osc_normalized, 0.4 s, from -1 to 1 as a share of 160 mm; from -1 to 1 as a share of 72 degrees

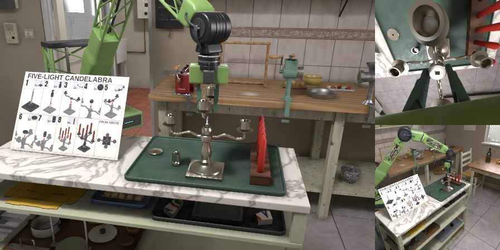R 897 -1 211, 0 -1 -100, 69 73 -1, 37. Base. Camera 1585 -669 511, -71 61 -34, 65 76 1

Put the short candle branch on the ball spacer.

[0.025, -0.020, -0.159, 0.000, 0.000, 0.000, 0.44, 0.000, 0.000, 0.000]
